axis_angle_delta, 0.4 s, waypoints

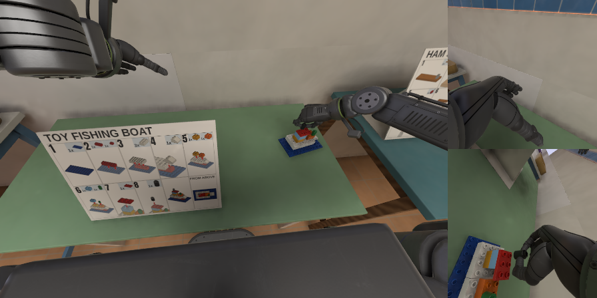R 478 -336 116, 34 -11 -94, 30 95 0, 5, tips 15 26 90, 15 49 92, 6 37 53, -9 34 48, -18 35 43. L 477 125 364, 53 -51 -67, -69 -73 1, 81, tips 13 10 103, 18 -89 104, 3 -89 105, -11 -90 102, -24 -88 86. Base. Camera 122 -9 535, 56 -5 -83, -10 -100 0

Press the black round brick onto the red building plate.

right position: 0.3 0.1 0.0; rotation: -0.13 -0.98 -0.15 0.4; gripper: 0.0; thumb: 0.1 0.8 -0.3; index: 0.2 -0.8 -0.4; middle: 0.0 0.0 0.0; ring: 0.0 0.1 -0.1; little: 0.1 -0.1 0.0
left position: 0.0 0.0 0.0
base: 0.0 0.0 0.0
